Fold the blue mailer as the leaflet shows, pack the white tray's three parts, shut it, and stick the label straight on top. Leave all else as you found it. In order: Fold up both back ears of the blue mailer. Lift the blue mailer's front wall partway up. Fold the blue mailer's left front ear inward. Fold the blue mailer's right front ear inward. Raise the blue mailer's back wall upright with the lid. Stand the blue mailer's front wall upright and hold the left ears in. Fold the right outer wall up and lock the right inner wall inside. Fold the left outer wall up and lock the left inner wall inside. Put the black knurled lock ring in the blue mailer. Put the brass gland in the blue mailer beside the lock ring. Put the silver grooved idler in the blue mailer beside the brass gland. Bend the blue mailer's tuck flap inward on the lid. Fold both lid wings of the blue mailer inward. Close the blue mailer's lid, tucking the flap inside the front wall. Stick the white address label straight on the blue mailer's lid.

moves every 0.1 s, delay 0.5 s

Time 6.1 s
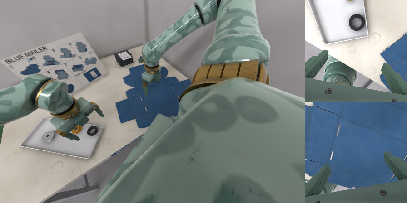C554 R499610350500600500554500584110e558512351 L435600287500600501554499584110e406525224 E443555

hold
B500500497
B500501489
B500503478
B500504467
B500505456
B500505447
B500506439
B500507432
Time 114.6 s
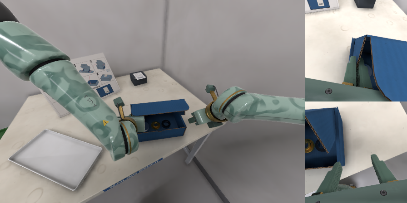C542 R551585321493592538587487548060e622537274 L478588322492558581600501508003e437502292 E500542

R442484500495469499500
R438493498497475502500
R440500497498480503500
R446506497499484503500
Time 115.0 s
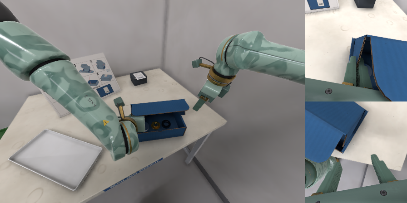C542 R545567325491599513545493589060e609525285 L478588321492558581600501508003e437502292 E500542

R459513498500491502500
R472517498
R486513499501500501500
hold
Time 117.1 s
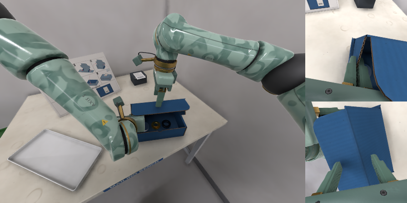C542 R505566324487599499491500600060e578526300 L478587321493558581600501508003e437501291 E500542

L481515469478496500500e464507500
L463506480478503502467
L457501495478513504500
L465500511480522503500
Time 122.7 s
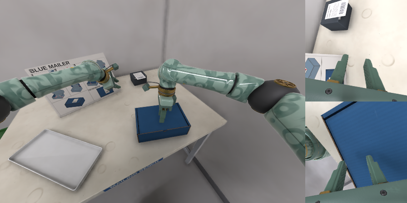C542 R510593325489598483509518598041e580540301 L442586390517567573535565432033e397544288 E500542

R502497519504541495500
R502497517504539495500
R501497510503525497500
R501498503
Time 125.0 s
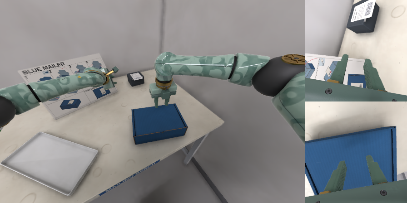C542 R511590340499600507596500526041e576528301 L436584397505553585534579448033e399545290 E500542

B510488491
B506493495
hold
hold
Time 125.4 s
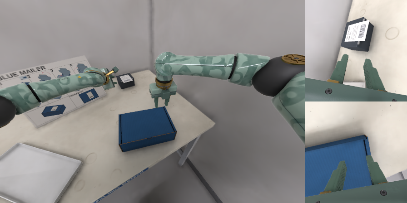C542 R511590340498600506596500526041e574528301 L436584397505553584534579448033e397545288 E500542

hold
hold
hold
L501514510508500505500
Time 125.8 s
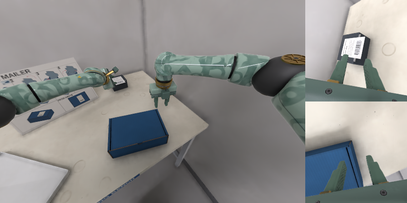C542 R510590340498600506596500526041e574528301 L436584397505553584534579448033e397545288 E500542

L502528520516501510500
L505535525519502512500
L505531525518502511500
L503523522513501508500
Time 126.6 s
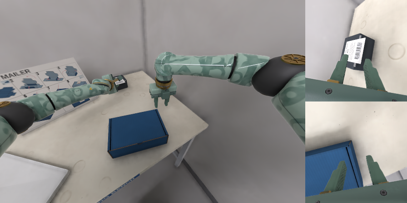C542 R510590340499600507596500526041e574528301 L437595405500535594522591465033e408561291 E500542

L500499504
hold
hold
hold
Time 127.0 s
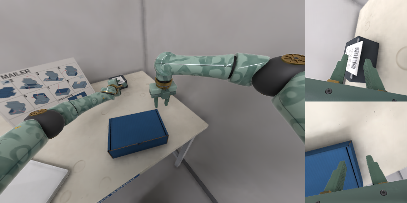C542 R510590340499600507596500526041e574528301 L437601415499527596516595474032e423565295 E500542

hold
L499493501
L499484502
L498477503
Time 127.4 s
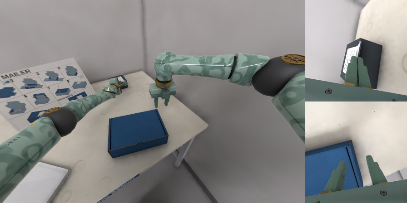C542 R510590340498600507596500526041e574528301 L437601417499526597516595474000e426565296 E500542

L498477502
L497475503
L498473503
L499471496
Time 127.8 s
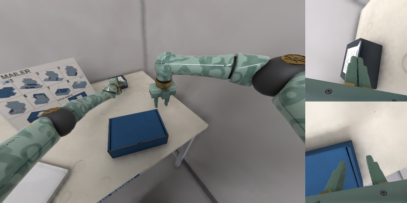C542 R510590340498600506596500526041e574528301 L437598417499526596516595474000e424563296 E500542

R501499500 L504471487e472480495
R506498506 L513478473500501500500
R513497514 L524487462500503500500
R516497518 L533494455500504500500
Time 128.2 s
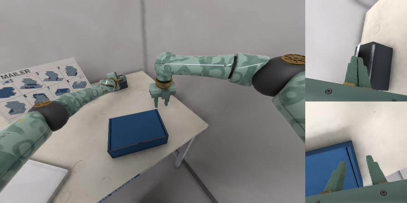C542 R510590340498600507596500526041e574528301 L436589419499527596516595474000e421557297 E500542

R516497518 L538499452500505500500
R516496517 L540503450500505500500e485507490
R516496517500501500500 L541503450500505499500e490507492
R516496518 L541503450500505499500e494509494
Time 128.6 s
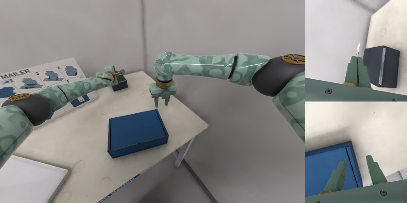C542 R512590342499600507596500526041e575528301 L440579411500527596516595473000e407551293 E500542

R515497518 L541502450500505500500e499511497
R515497518 L541503450500505500500e503512499
R515497516 L541502450501506500500e507514500
R510498509 L542502449501506500500e511516502
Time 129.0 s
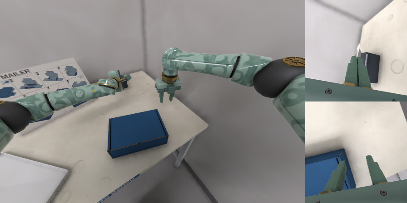C542 R519589350498600506597500526041e576529301 L455579391506527596514595472000e400554288 E500542

R504498503 L542502449500505499500e516517504
R500499500 L541503450500505499500e519519504
L541502450500505500500e525521504
L541502449500505500500e530524504
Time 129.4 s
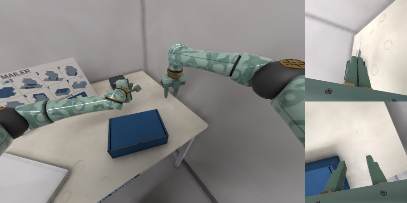C542 R525588358498600506597500525041e575531301 L472580370514527595512595471000e400559287 E500542

L539501453501505500500e531524503
L525500470e521516501
L509499489500501499500
hold
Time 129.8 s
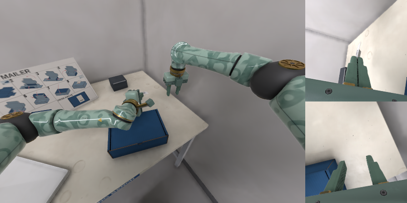C542 R527587360498600506597500525041e575531301 L492582347522527594509595470000e408567289 E500542

hold
B499500500
B491503502
B477509505
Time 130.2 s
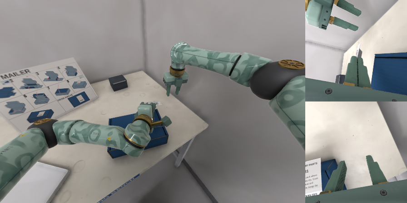C542 R527587360498600506597500525041e574531301 L502582334526527593508595471000e416573290 E500542

B463514509
B457518509
B459517508
B468512507
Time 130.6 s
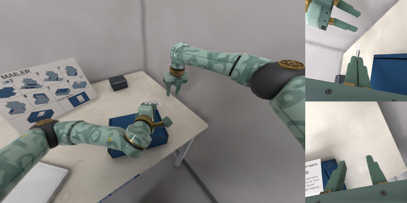C542 R527588360498600506597500525041e574531300 L502582334526527593508595470000e416573288 E500542

B483506505
hold
hold
hold
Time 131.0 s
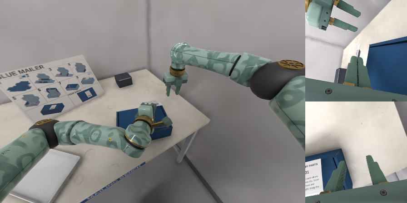C541 R527587360498600506597500525041e574531300 L502582334526527593508595470000e416573288 E500542

hold
hold
hold
hold
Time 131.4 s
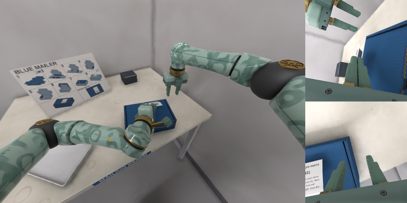C542 R527587360499600506597500525041e575531301 L502582334526527593508595470000e416573290 E500542

hold
hold
L498509497500501500500
L496518496500502500500
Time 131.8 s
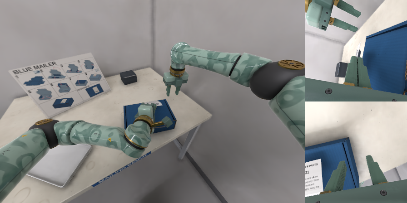C542 R527587360498600506597500525041e575531301 L502582334526527593508595470000e416573290 E500542

L497519496500502500500
R497500498 L499515497
R482504493 L500514496
R465509487 L501514495
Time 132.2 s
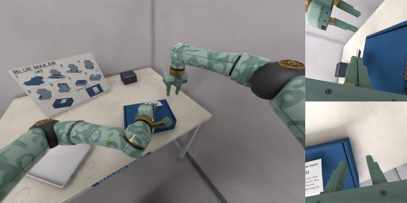C542 R527587360498600506597500525041e574531301 L502584334526527593508595470000e416574289 E500542

R455512484 L501514495
R454512483 L501513495e501504498
R456512483 L501513495e501503499
R458513484501501500500 L501512495
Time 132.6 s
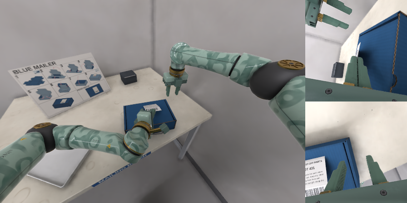C542 R522589358498600506597500525041e573531301 L501592332528527592508595470000e414576287 E500542

R469516488 L500507497
R482519492 L500502498
R493520495
R498519497 L501500499500500500513
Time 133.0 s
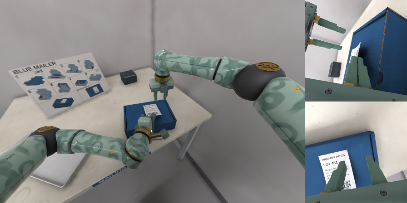C542 R505594352499600506597500525041e562533303 L502597330528527592508595470000e415579286 E500542

R500511499
hold
hold
hold
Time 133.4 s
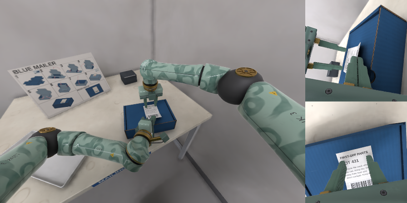C542 R496602348499600507597499524041e555537302 L502599330528527592508595470000e415579285 E500542

hold
L501501497
L502499490496501499500
L501497482492501498500
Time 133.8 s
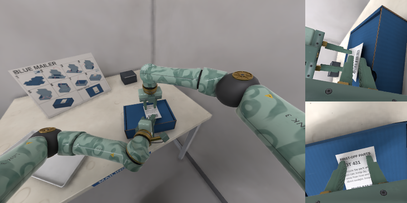C542 R496603348498600507597500525041e555538303 L502598330528526592508595471012e415579286 E500542

L487493481491500498500
L470490487491499498540e471491491
L458489492491498499540e461483490
R501505499 L454489497491496501540e460480488
R501498500 L449489503488491504532e467480490
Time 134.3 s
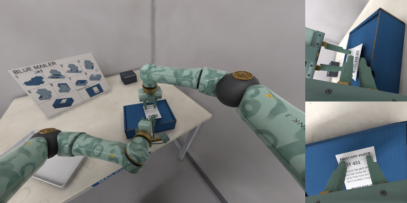C542 R496603348498600507597500525041e555538303 L502598326529530591509594466013e415581285 E500542

R502492498 L444488509486485507500e474478493
R505490482 L441490511484482510500e481478496
R509493467 L441485511485481511500e484474499
R508505473 L442485510485481512500e486471501
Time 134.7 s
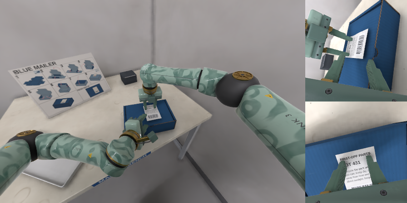C542 R496603348498600507597500525042e555538303 L487593322527541587511588455054e401575281 E500542

R503515489 L446486510485482511500
R500514499 L465491507490488506500
R500505500 L486495503
R500498499
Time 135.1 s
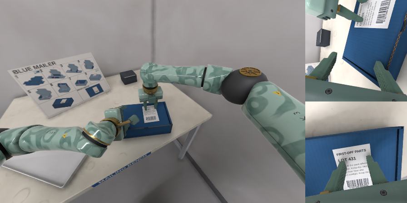C542 R498600341499600507597499525041e562534303 L463588325502561579514578439077e391566278 E500542

R501491496 L499500501
R504489482
R508493469
R507506476
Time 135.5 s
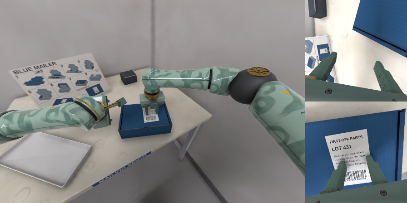C542 R499603339498600507597500525041e563536303 L449585328484571569518570431077e387558278 E500542

R503517491
R500515499
R500507499
hold
